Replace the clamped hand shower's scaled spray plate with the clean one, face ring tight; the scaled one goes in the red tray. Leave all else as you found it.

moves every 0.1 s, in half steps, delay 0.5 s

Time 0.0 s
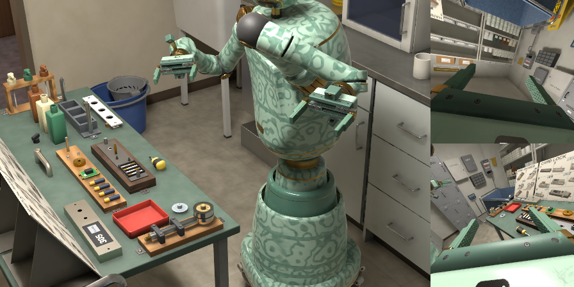C530 R456750780489506401401511512110e496786885 L551711627445513418583501444110e519674690

hold
R502494500e498492504 L502494500e509484509
R502480500e497472510 L504482500e527452524
R504464502500500502500e497452514 L504466502500500502500e540426535
R504452502e495442514 L504452504e541418541
R502444502e491438511 L502444502e537420544
R500448500e493442510 L500448500e532428538
R500458500e499448508 L500458500e528438528
R500462500e504452506 L500462500e525444520
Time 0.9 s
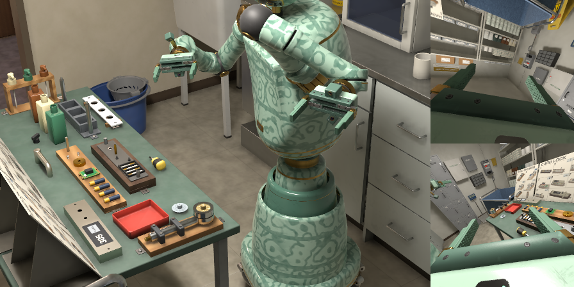C530 R457744780489506401401510512110e495780887 L552706627445512418583502444110e524664694

R500458500e502450506 L498458500e527442522
R500458500e501448508 L498456502e529440524
R500460500e501446508 L498458502e533440522
R500468500500500498500e505448508 L498466500e537442514
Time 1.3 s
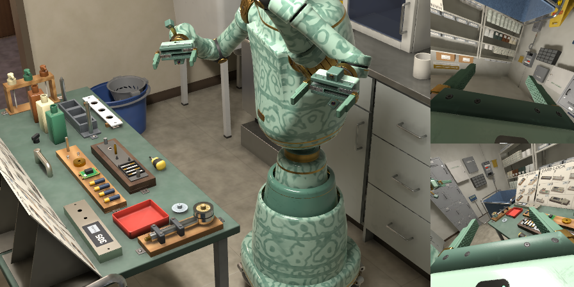C530 R457735780489506401401510512110e494768889 L552696627445512418583502445110e532649702

R498480500e505460508 L498480500500500498500e536452508
Re502480506 L500494500e526474506
Le512494505
hold
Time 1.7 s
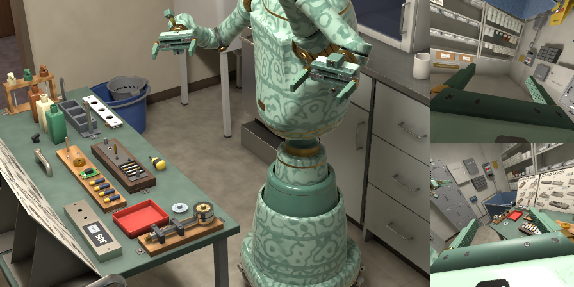C530 R457726780489506401401510512110e494756891 L552687628445512418583502445110e538636707

hold
R502498502 L502498500
B501503502
B505512508
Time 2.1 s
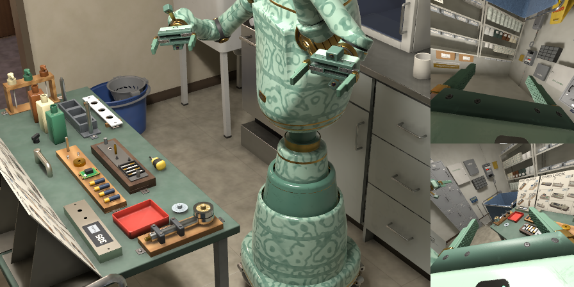C530 R456724780489507401401511512110e495751892 L551685627445513418583501444110e544629708

B511526518
B515539526
B518547532
B520552535
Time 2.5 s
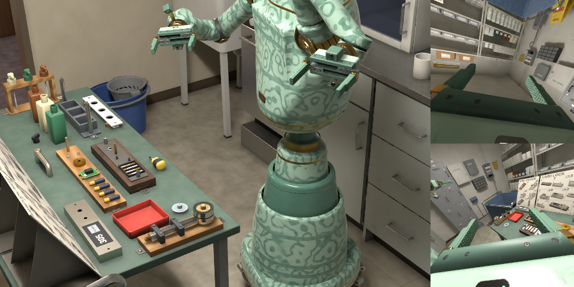C530 R456724779490506401401511511110e495751891 L552685627445513417583501445110e544629708

B520551534
B517544530
B514535524
R502498506 B509522515
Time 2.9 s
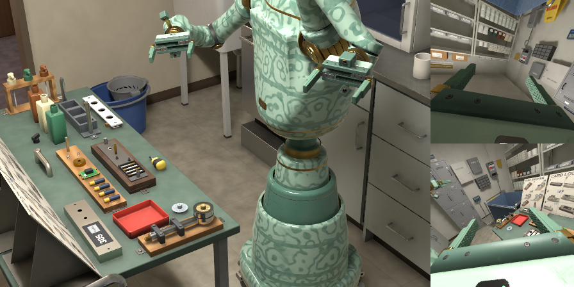C530 R457724755496507400401511504110e487751869 L563685610451513414587501451110e549629690

hold
hold
hold
hold
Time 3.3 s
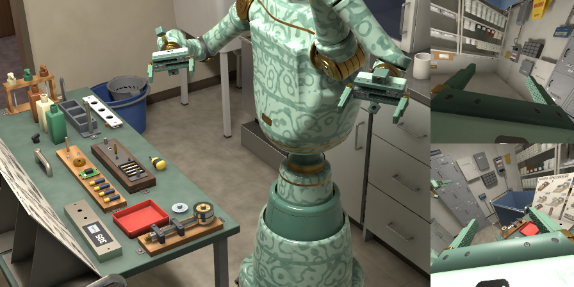C530 R460724724505507400401511495110e480751842 L579686589459513410591501459110e557629669

hold
hold
hold
hold
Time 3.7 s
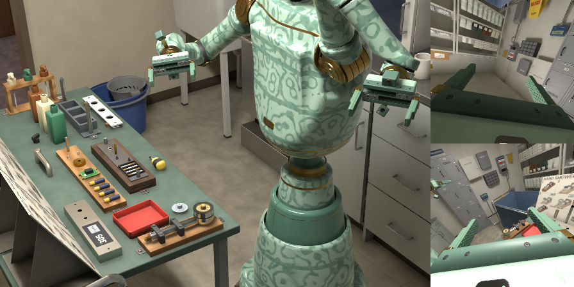C530 R460724722506506400401511494110e479751838 L580685589460513409592501460110e559629667

hold
hold
L498502498493504478500e459522481
L492504497487508451500
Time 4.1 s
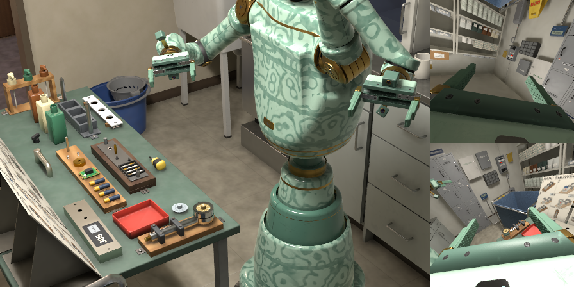C530 R461724722506506400401511494110e479751838 L580685588460513409592501460110e559629667

L486508493482512429500
L485510491479516415497
L484512493476520406500
L484512493476522402497e417578477
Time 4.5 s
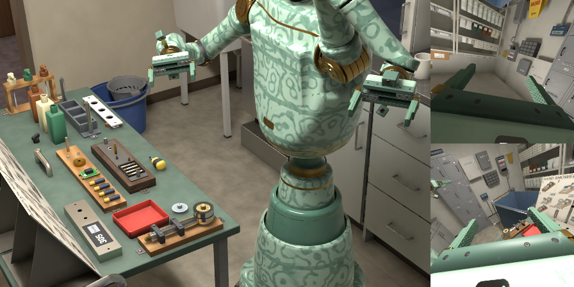C530 R461724722506507400401511494110e479751839 L580685588460514409591495459110e555631665

L485512491478524400500e421588477
L481512491480526401500e429594483
L482514493480528401500e439598486
L482514493482530401497e447604487
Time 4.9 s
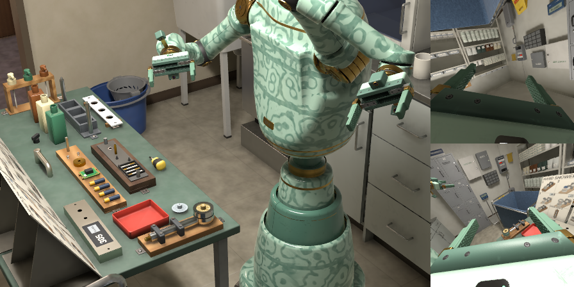C530 R461724722506507400401511494110e479751839 L577687586461525411564438455107e539642660

L480514493486532401500
L480514493486530401500
L478514493488532401500
L476514492490532401500
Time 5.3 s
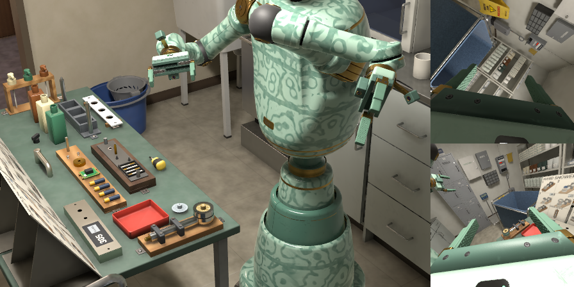C530 R460724722506507400401511494110e479751839 L573690584469538413494408462106e523663656

L474514494490530401500
L470514496488530401496e505642508
L466514496488530401500e519648511
L462516498488530401495e535648516
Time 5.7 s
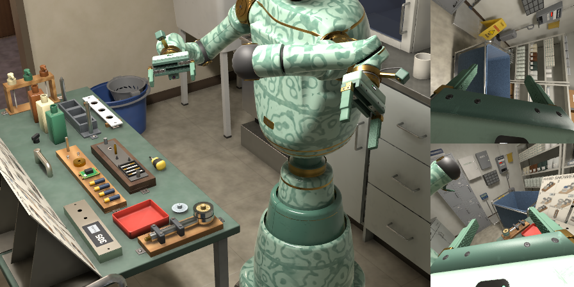C530 R460724722506507400401511494110e479751839 L567694583484550415418445483103e514687655

L454518501484532401500
L443520506480534403500
L429524512476536404500
L419528519472540406496
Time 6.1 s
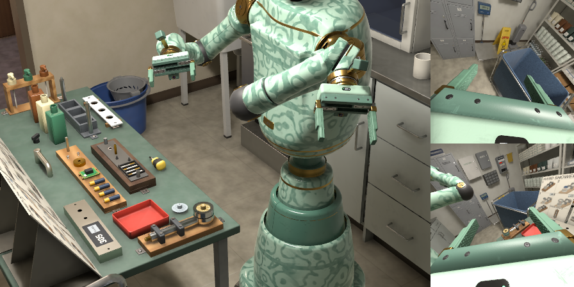C530 R460724722506507400401511494110e479751839 L561697582501549413400507503099e515718657

L406532526468546412500e645618525
L398538532465552416497e664594512
L391544539463558421500e668566499
L387550549465564428500e665534482
